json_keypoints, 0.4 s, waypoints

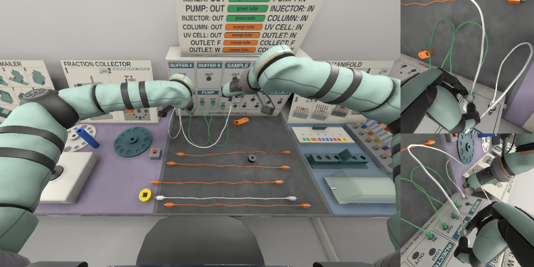R 524 -117 1099, 63 -30 -72, 24 95 -19, 4, tips 15 27 90, 15 49 92, 5 38 52. L 568 80 1011, 71 50 -50, -7 75 66, 3, tips 15 -28 91, 16 -49 92, 6 -38 53. Base. Head 0 46. Camera 125 0 1389, 62 0 -78, 0 -100 0
{"right": {"points": [449.0, -81.4, 1184.8, 521.5, -128.6, 1100.8, 527.2, -105.8, 1096.3], "thumb": [14.6, 27.0, 90.3], "index": [15.2, 48.6, 91.8], "middle": [5.3, 38.4, 52.1]}, "left": {"points": [483.1, 20.5, 1071.0, 567.5, 89.1, 1018.8, 569.0, 71.6, 1003.6], "thumb": [14.6, -27.7, 90.6], "index": [15.6, -49.0, 91.5], "middle": [5.6, -38.1, 52.7]}, "base": [0.0, 0.0, 0.000], "head": [0.001, 0.802]}

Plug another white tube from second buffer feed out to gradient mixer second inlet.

{"right": {"points": [458.6, -56.6, 1181.4, 541.8, -86.3, 1099.7, 542.8, -66.3, 1095.9], "thumb": [15.7, 37.5, 85.8], "index": [17.2, 39.1, 86.3], "middle": [5.3, 38.0, 52.5]}, "left": {"points": [548.5, 20.2, 1027.4, 633.7, 85.8, 973.2, 633.6, 71.4, 959.3], "thumb": [17.1, -42.7, 81.5], "index": [18.2, -35.5, 82.5], "middle": [5.6, -37.7, 52.9]}, "base": [0.1, 0.0, 0.000]}
